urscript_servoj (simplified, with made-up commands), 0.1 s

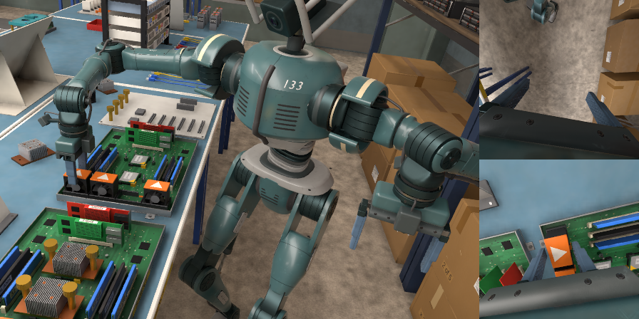R joints 75 69 -80 105 -96 88 96, 431 -351 64, 0 0 -100, -87 -50 0, 50. L joints 99 85 -78 114 -80 109 -134, 351 408 219, 0 0 -100, -26 97 0, 110. Torso joints 369. Base. Camera 962 453 679, -74 -45 -50, -57 81 12
right: servoj([1.3117, 1.2025, -1.3975, 1.8377, -1.6823, 1.5274, 1.6780])
right: rq_move(138)
left: servoj([1.7284, 1.4759, -1.3630, 1.9810, -1.4018, 1.8975, -2.3447])
left: rq_move(0)
set_torso([0.369])
set_base([0.000, 0.000, 0.0000])

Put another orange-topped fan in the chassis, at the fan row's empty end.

right: servoj([1.3116, 1.2007, -1.3990, 1.8355, -1.6803, 1.5303, 1.6767])
right: rq_move(134)
left: servoj([1.7276, 1.4773, -1.3636, 1.9821, -1.4022, 1.8962, -2.3452])
